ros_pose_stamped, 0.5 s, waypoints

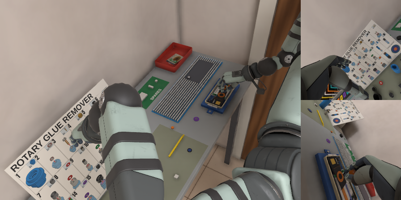R 359 -310 53, 34 2 -94, 86 40 32, 0, tips 13 34 104, 20 43 106, 5 45 106, -9 36 48. L 467 292 332, 0 0 -100, -100 0 0, 81, tips 13 10 103, 18 -89 104, 3 -89 105, -11 -90 102. Base. Camera 90 514 879, 45 -54 -71, -83 -54 -11
right_pose: {position: {x: 0.3585, y: -0.3098, z: 0.0530}, orientation: {x: 0.536, y: 0.826, z: 0.104, w: 0.141}}
right_gripper: {position: 0.0000}
right_thumb: {thumb_x: 0.0134, thumb_y: 0.0338, thumb_z: 0.1037}
right_index: {index_x: 0.0201, index_y: 0.0434, index_z: 0.1057}
right_middle: {middle_x: 0.0045, middle_y: 0.0451, middle_z: 0.1056}
right_ring: {ring_x: -0.0085, ring_y: 0.0360, ring_z: 0.0484}
left_pose: {position: {x: 0.4668, y: 0.2918, z: 0.3322}, orientation: {x: -0.707, y: 0.707, z: 0.001, w: 0.001}}
left_gripper: {position: 0.0806}
left_thumb: {thumb_x: 0.0126, thumb_y: 0.0103, thumb_z: 0.1033}
left_index: {index_x: 0.0177, index_y: -0.0890, index_z: 0.1043}
left_middle: {middle_x: 0.0034, middle_y: -0.0895, middle_z: 0.1053}
left_ring: {ring_x: -0.0106, ring_y: -0.0901, ring_z: 0.1021}
base: {forward: 0.0000, left: 0.0000, turn_left: 0.000}

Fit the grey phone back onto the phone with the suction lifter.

right_pose: {position: {x: 0.3646, y: -0.3071, z: 0.0645}, orientation: {x: 0.538, y: 0.840, z: 0.009, w: 0.068}}
right_thumb: {thumb_x: 0.0133, thumb_y: 0.0416, thumb_z: 0.1011}
right_index: {index_x: 0.0184, index_y: 0.0386, index_z: 0.1035}
right_middle: {middle_x: 0.0050, middle_y: 0.0401, middle_z: 0.1029}
right_ring: {ring_x: -0.0085, ring_y: 0.0363, ring_z: 0.0473}
left_pose: {position: {x: 0.4684, y: 0.2928, z: 0.3306}, orientation: {x: -0.707, y: 0.707, z: 0.001, w: 0.000}}
base: {forward: -0.0005, left: 0.0005, turn_left: 0.000}
